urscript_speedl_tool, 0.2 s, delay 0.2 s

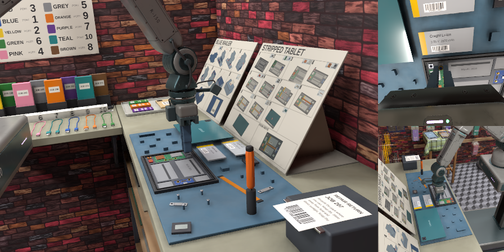R -30 323 928, 0 100 0, 25 0 -97, 10. Base. Camera 359, -2 28 96, 100 8 0

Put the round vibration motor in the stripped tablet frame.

speedl(in_tool([0.000, 0.000, 0.024, 0.00, 0.00, 0.00]), a=5)
rq_move(238)
set_base([0.000, 0.000, 0.00])
